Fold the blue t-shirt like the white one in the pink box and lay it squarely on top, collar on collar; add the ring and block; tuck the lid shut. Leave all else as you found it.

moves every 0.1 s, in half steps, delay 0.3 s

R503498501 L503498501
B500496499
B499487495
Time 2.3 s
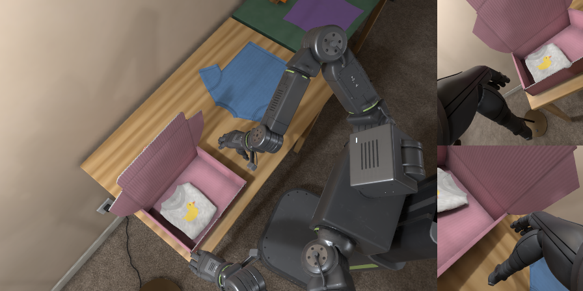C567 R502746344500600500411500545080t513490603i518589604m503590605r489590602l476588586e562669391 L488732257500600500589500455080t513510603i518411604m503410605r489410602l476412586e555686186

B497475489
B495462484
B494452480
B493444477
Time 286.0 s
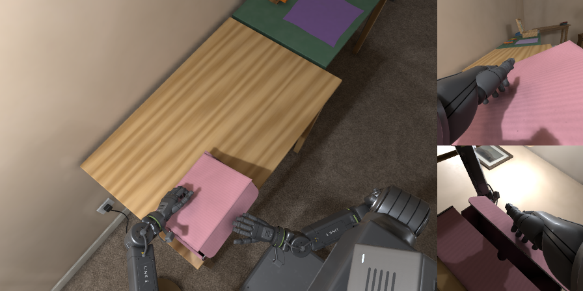C567 R505759285415542533456410502000t554580567i519568588m504570593r489566589l473557576e619748301 L465756301557581514494521402000t554420567i520432588m504430593r489435589l473442577e461713204

L503508496
L503506496
R498502501 L503508496r500500501
L504506498
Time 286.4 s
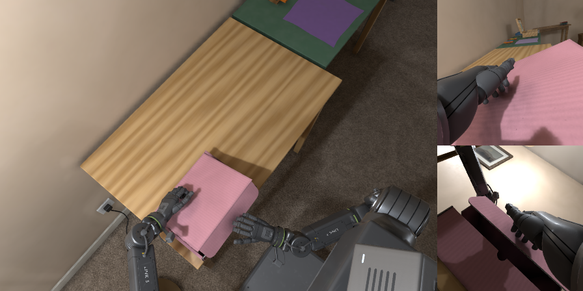C567 R505759285415542533456410502000t554580567i519568588m504570594r489566589l473557576e619748301 L465757301557581514494521402000t554420567i520432588m504430593r489434588l473442577e461714204

R497502504m500501500
R496502504 Lr499501501
R495504507
R493506508m500502501 Lr499501502
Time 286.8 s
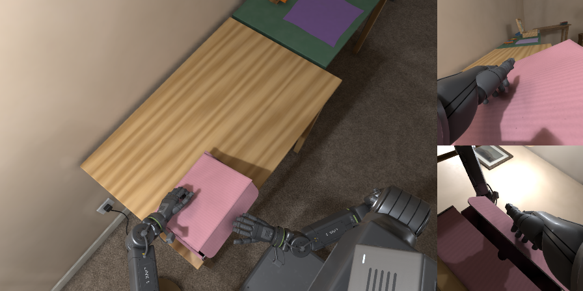C567 R504760285415542533456410502000t554580567i519568588m504569593r489566589l473557576e619748301 L465757301557581515494522403000t554420567i520432588m504429593r489434588l473442577e461714204

R489506510
R487506511m500502501
R485506510
R487506509m500503501
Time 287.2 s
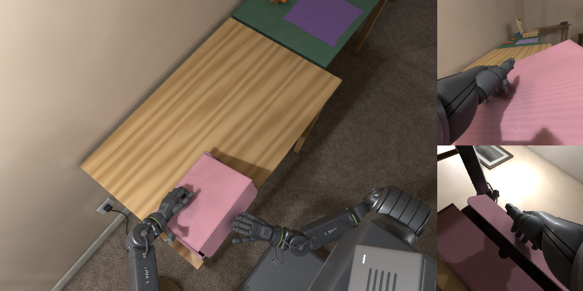C567 R503761286415542533456410502000t554580567i519568588m504569593r489566589l473557576e618748302 L465757301557581515494522403000t554420567i520432588m504429593r489434588l473442577e461714204

R488504508
R488504508
R488502508m499503502
R490502507
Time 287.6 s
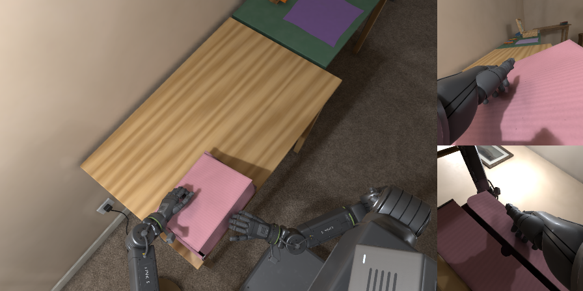C567 R501762288415542533456410502000t554580567i519568588m504570593r489566589l473557576e616748302 L465757301557581515494522403000t554420567i520432588m504429593r489434588l473442577e461714204

R492500506
R494500505
Rm500504502
hold
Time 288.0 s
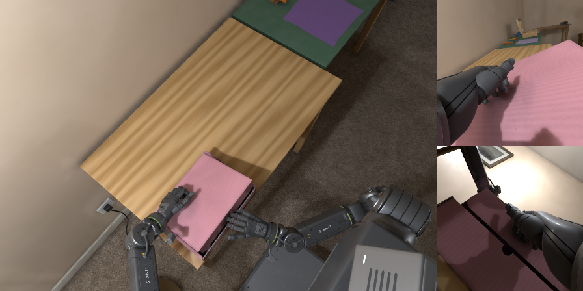C567 R500762289415542533457410502000t554580567i519568588m504570593r489566589l473557576e615749303 L465757301557581515494522403000t554420567i520432588m504429593r489434589l473442577e461714204

Lr500501502
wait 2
R496504502 L504508498
R496508502
R496510502m500504502 L505510497r500502502
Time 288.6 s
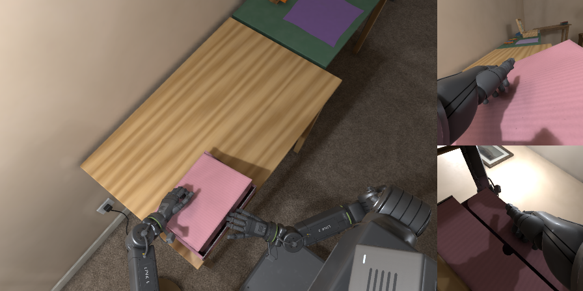C567 R500762289415541533457410502000t554580567i519568588m504570593r489566589l473557576e615749303 L465757301556581515494522403000t554420567i520432588m504429593r489434589l473442577e461714204

R496510502 L505510497
R496510502 L505512497
R496512502
R496512502m500502501 L505512497
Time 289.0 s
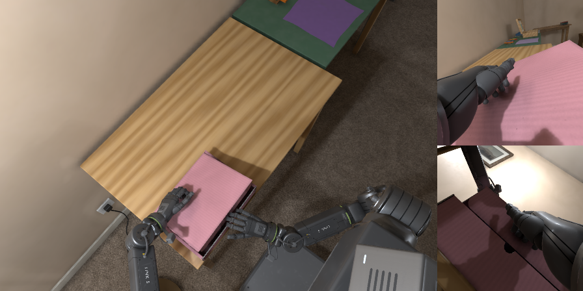C567 R500764289415541533457410502000t554580567i519568588m504572594r489566589l473557576e614749303 L465757301556581515494522403000t554420567i520432588m504429593r489434589l473442577e461714204

R496512502m500501501 L505512497r499502502
R496510502 L504512496
R498510501 L504512496
Rm500500501
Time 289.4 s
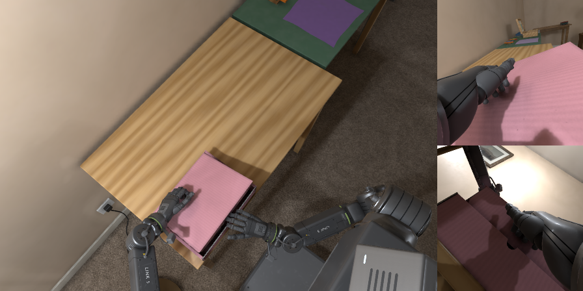C567 R500766289415541533457410501000t554580567i519568588m504572594r489566589l473557576e614749303 L465757301556581515494522403000t554420567i520432588m504429593r489434589l473442577e461714204

R496504502 Lr499502501
hold
L504510498
hold
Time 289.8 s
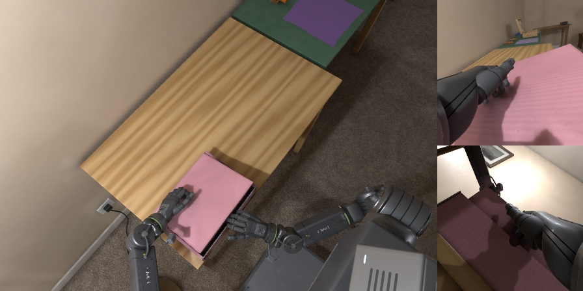C567 R500767289415541533457410502000t554580567i519568588m504571594r489566589l473557576e613749303 L465758301556581515494522403000t554420567i520432588m504429593r489434589l473442577e461715204

Rm500501500
R496502502
R501502497 Lr500502502
R507500492 L503508496
R511500490 L503506496
R513500489 L503504496
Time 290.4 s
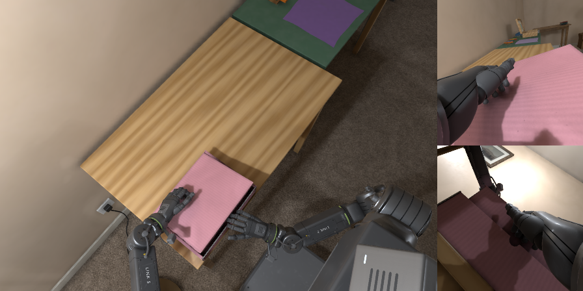C567 R500767289415541533457410502000t554580567i519568588m504570593r489566589l473557576e614749303 L465758301556581515494522403000t554420567i520432588m504429593r489434588l473442577e461715204

R514504488 L505500497
R516508487 L505496497498500501500
R514512488m500499499 L507490496
R513516489 L510484493499500503500
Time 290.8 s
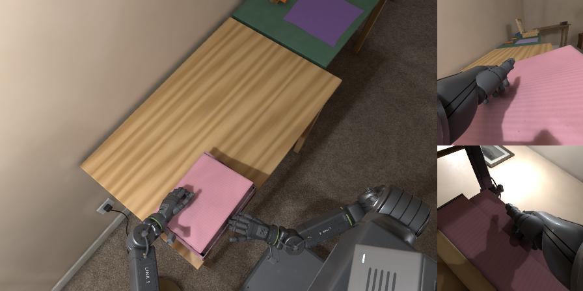C567 R502767287415542533456410502000t554580567i519568588m504571594r489566589l473557576e615749303 L465758301557581515494522403000t554420567i520432588m504429593r489434589l473442577e461714204

R508518494 L516482487500500504500e497496481
R503520496 L525482479501502506500r500499499e497498472
R499520498 L538484468500504509500
R497520499 L547484459500504509500r500499499
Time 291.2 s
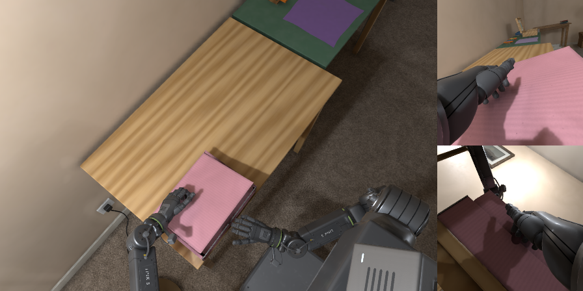C567 R504770285415542533456410502000t554580567i519568588m504571593r489566589l473557576e616749302 L466756300555582514494521402000t554420567i520432588m504429593r489436590l473442577e460713201

R498518501 L555484453500504509500
R498516501 L556486450502504508500
R498512501 L550490457502504508500
R497510499 L539494467502504508500
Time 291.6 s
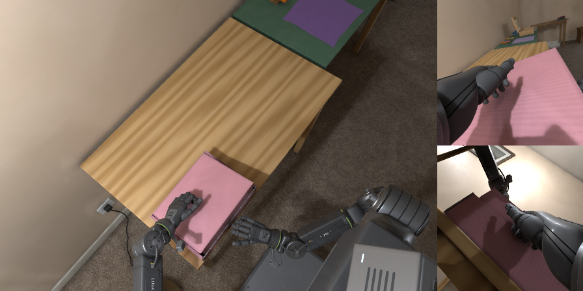C567 R503774285415542533456410502000t554580567i519568588m504571593r489566589l473557576e614749302 L475753292550586513490521403000t554420567i520432588m504429593r489435589l473442577e459711193

L528498479499504507500
L518504487500502504500
L512512492500500504500
L508518494500500504500
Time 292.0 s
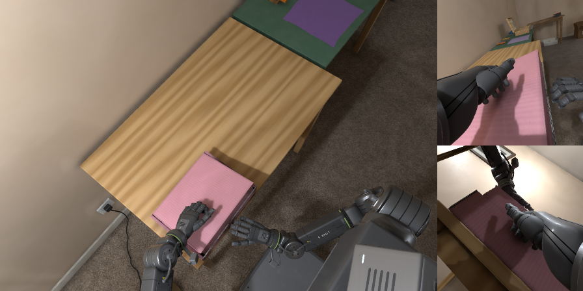C567 R503776285415542533456410502000t554580567i519568588m504571593r489566589l473557576e613750302 L481752287546588513488521403000t554420567i520432588m504429593r489435589l473442577e459709186

L508522494501502506500
L509526496501502506500
L507526496
L507524496500500504500
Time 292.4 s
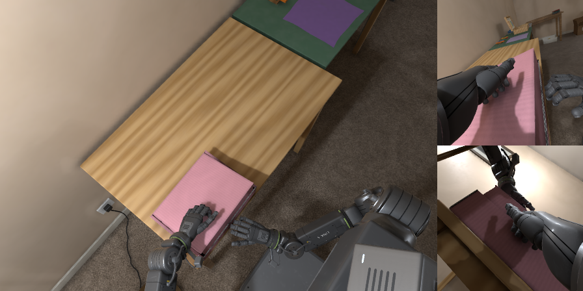C567 R503776285415542533456410502000t554580567i519568588m504571593r489566589l473557576e613750302 L482755286543589514487521403000t554420567i520432588m504429593r489434589l473442577e460709184

L505520497500500504500
L505516497500500504500
L505512497499498503500r501501500
L505510497499498503500
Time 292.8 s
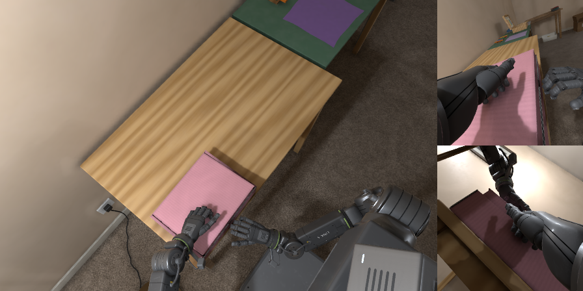C567 R503776285415542533456410502000t554580567i519568588m504571593r489566589l473557576e613750302 L483759285540590514486522403000t554420567i520432588m504429593r489434589l473442577e460711184

L504510498500498504500
L504510498r500501501
L504508498499500503500
hold
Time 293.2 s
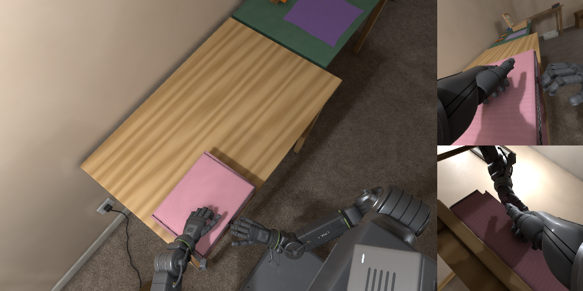C567 R503776285415542533456410502000t554580567i519568588m504571593r489566589l473557576e613750302 L483761285537592515486522403000t554420567i520432588m504429593r489434588l473442577e460711184

hold
hold
L502504499
L502506499r500501502
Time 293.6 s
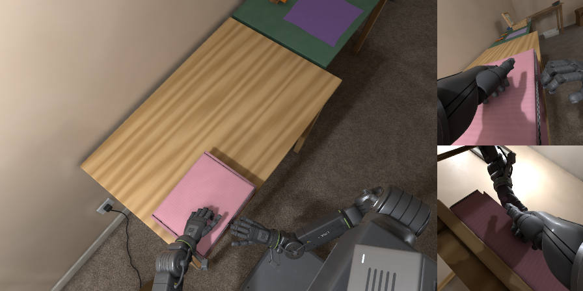C567 R503776285415542533456410502000t554580567i519568588m504571593r489566589l473557576e613750302 L483761285537592515486521403000t554420567i520432588m504429593r489434588l473442577e461711184

L504508498
L504508498
L504508498r499500501
L502508499
L502508499
L502508499
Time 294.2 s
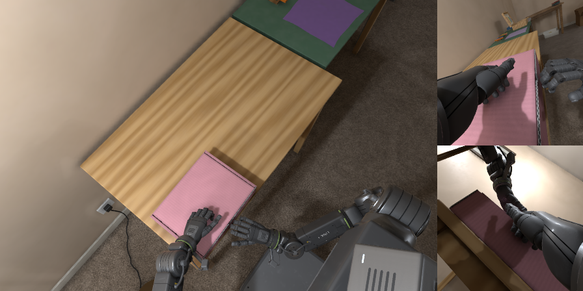C567 R503776285415542533456410502000t554580567i519568588m504571593r489566589l473557576e613750302 L483762285537592515486521403000t554420567i520432588m504429593r489434589l473442577e461712184

hold
Lr500501500
Lr500500499
hold
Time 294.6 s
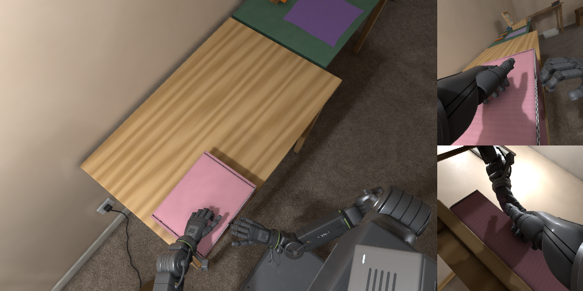C567 R503776285415542533456410502000t554580567i519568588m504571593r489566589l473557576e613750302 L483763285537592515486521403000t554420567i520432588m504429593r489434589l473442577e461712184

hold
L502490499r500500501
L501480497
L499472498
L498468496
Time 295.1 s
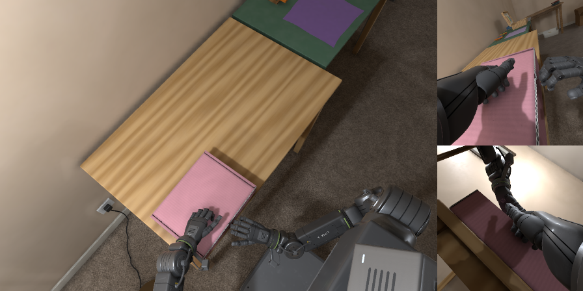C567 R503776285415542533456410502000t554580567i519568588m504571593r489566589l473557576e613750302 L483763285537592514486521403000t554420567i520432588m504429593r489434589l473442577e461712184

L496462493
R497498499 L494456487r500500499
R494498496 L488454481
R489498496 L483452475
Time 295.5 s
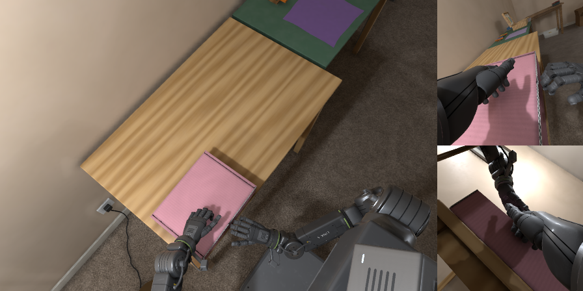C567 R503776285415542533456410502000t554580567i519568588m504571593r489566589l473557576e613750302 L483757284537592514486521403000t554420567i520432588m504429593r489434589l473442577e460709183

R489498496 L479454472
R488498499 L479458472
R489498501 L480464474499500498500
R490498503 L483468475498498496500
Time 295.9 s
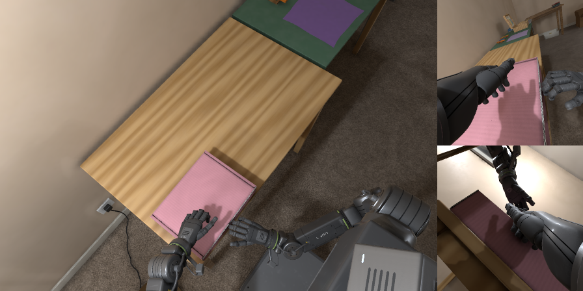C567 R501776285415542533456410502000t554580567i519568588m504571593r489566589l473557576e611750301 L480750280537592514486521403000t554420567i520432588m504429593r489434588l473442577e459705178

R490498503 L484470477500498496500
R490498503m500501501 L483472475500496496500
R489498505 L483476475
R489498505 L483476475500496496500
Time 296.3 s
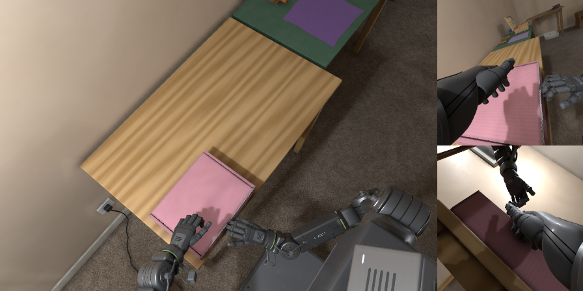C567 R499776285415542533456410502000t554580567i519568588m504570593r489566589l473557576e610751301 L476743275538591515487521403000t554420567i520432588m504429593r489434588l473442577e459702173

R488498508 L484478477
R488498508 L484478477498498496500
R488498508 L484480477498498496500
R487498509 L486482476500496496500
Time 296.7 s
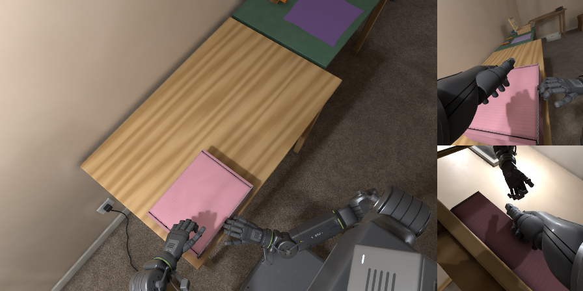C567 R496775286415542533456410502000t554580567i519568588m504570594r489566589l473557576e608751301 L472739270540590516490521403000t554420567i520432588m504429593r489434588l473442577e460699169

R487498509 L486486476500496496500
R485498510 L486488476
R486498512m499501500 L486490476498498496500
R486498512 L486492476498498496500
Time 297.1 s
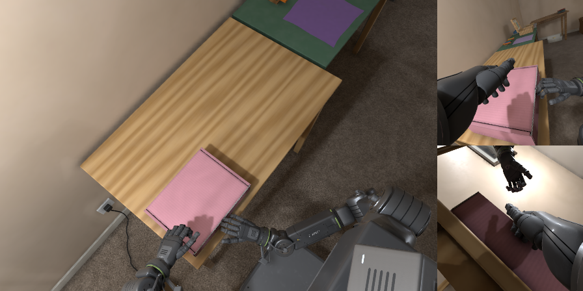C567 R494775287415542533456410502000t554580567i519568588m504570594r489566589l473557576e606751301 L470736266542589516492521403000t554420567i520432588m504429593r489434588l473442577e462697165

L490496485
L496498493
R501500502 L501500497500498500500
Rm500501500
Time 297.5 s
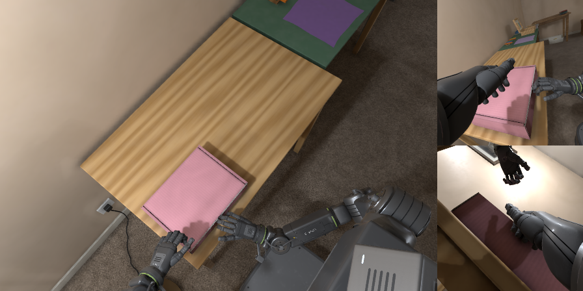C567 R491775289415542533456410502000t554580567i519568588m504571593r489566589l473557576e604752302 L467735262544589516494521402000t554420567i520432588m504429593r489434588l473442577e463695162

L503498501
hold
hold
Rm501500500
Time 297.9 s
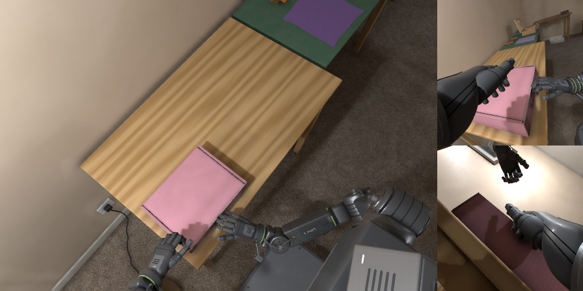C567 R491775289415542533456410502000t554580567i519568588m504571593r489566589l473557576e604752302 L466735262544589516495521402000t554420567i520432588m504429593r489434588l473442577e463695161

L504498503
hold
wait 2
R514496493
R527496487
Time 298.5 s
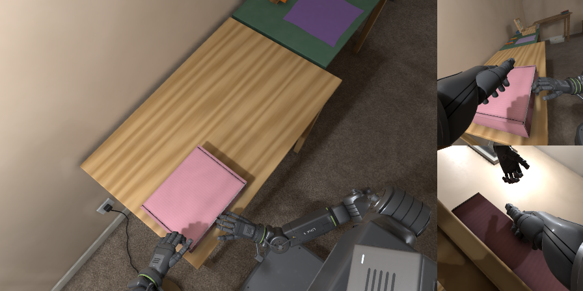C567 R491775289415542533456410502000t554580567i519568588m504571593r489566589l473557576e604752302 L467735263544589516494521402000t554420567i520432588m504429593r489434588l473442577e463695162

R535492485
R536490487
R533488490e530496494
R531486496
R530484503498496496500
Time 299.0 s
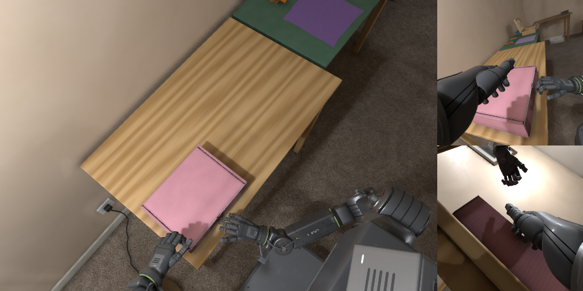C567 R495774287415542533456410502000t554580567i519568588m505571593r489566589l473557576e608751302 L467734262544588516494521402000t554420567i520432588m504429593r489434588l473442577e463695162

R530480507496492493500
R534476514495490489500
R537472520496490487500
R542468526496490487500
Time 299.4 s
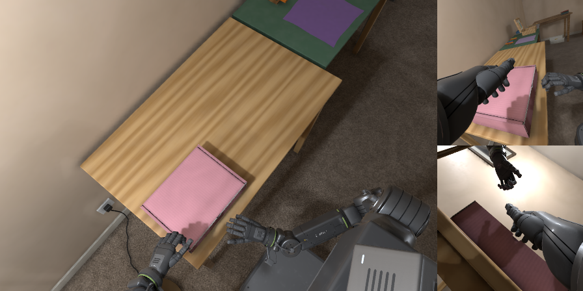C567 R502772287416544530454411502000t554580567i519568588m505571593r489566589l473557576e615749303 L467734262544588516495521402000t554420567i520432588m504429593r489434588l473442577e463695162

R545464531496490488500
R547458537495490489500
R547454541495490489500
R550450547496490488500
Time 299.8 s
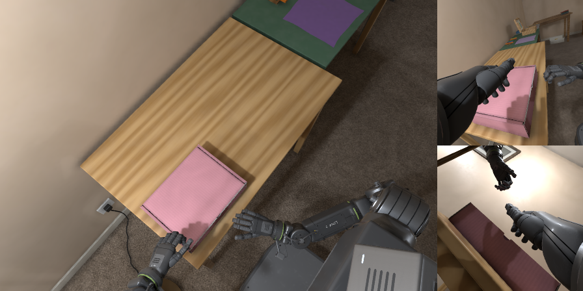C567 R508767290418552524447415501000t554580567i519568588m505571593r489566589l473557576e624743309 L467734263544588516494521402000t554420567i520432588m504429593r489434588l473442577e463695162

R551448553496490488500
R553444556496490488500
R550446556496490488500
R533462539
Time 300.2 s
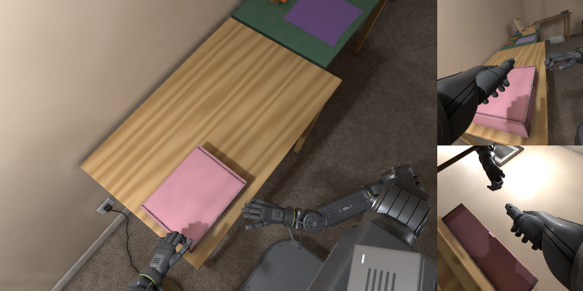C567 R518758299421559517440420500000t554580567i519568588m505571593r489566589l473557576e633731320 L467734263544588516495521402000t554420567i520432588m504429593r489434588l473442577e463695162

R516482519498496496500
R504494504
hold
hold
